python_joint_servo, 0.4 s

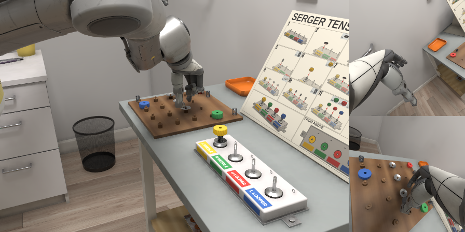R joints 100 56 -105 121 61 -32 53, 607 -42 859, 0 0 -100, 63 77 0, 20, tips 16 26 122, 17 76 123, 7 47 81, -10 44 71. L joints 62 77 -23 123 79 -98 55, 584 339 1087, 0 0 -100, -100 0 0, 104, tips 9 10 133, 25 -112 135, 6 -113 135, -11 -113 131. Torso joints 571. Base. Camera 381 -900 1222, 20 89 -41, 97 -24 -4
right.servo_j([1.737, 0.975, -1.838, 2.103, 1.067, -0.564, 0.925])
right.gripper.move(0.020)
right.move_thumb(0.016, 0.026, 0.122)
right.move_index(0.017, 0.076, 0.123)
right.move_middle(0.007, 0.047, 0.081)
right.move_ring(-0.010, 0.044, 0.071)
left.servo_j([1.084, 1.347, -0.405, 2.149, 1.372, -1.710, 0.958])
left.gripper.move(0.104)
left.move_thumb(0.009, 0.010, 0.133)
left.move_index(0.025, -0.112, 0.135)
left.move_middle(0.006, -0.113, 0.135)
left.move_ring(-0.011, -0.113, 0.131)
torso.move(0.571)
base.move(0.000, 0.000, 0.000)

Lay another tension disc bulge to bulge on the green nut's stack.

right.servo_j([1.707, 0.963, -1.834, 2.092, 1.033, -0.564, 0.937])
right.gripper.move(0.019)
right.move_middle(0.007, 0.047, 0.080)
right.move_ring(-0.010, 0.044, 0.072)
